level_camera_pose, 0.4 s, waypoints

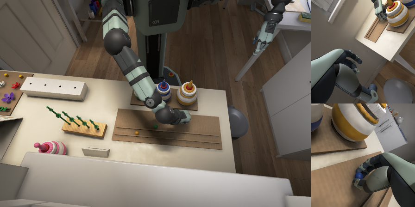R 131 711 284, 1 100 0, 93 -1 36, 10, tips 13 27 104, 20 50 105, 4 49 104, -9 34 52. L 453 517 557, 0 100 0, 27 0 96, 38, tips 13 -5 95, 13 -74 96, 5 -37 62, -8 -34 55. Base. Camera 1478, 2 88 47, 100 -2 0
R533678321501600500593499536010t500500500i500500500m500500500r500500500 L613629389500600500527500596038t500500500i500500500m500500500r500500500 B500500500

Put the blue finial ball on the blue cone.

R532676322501600500593499536000t501510498i499496499m500497499r500500497 Li500500501
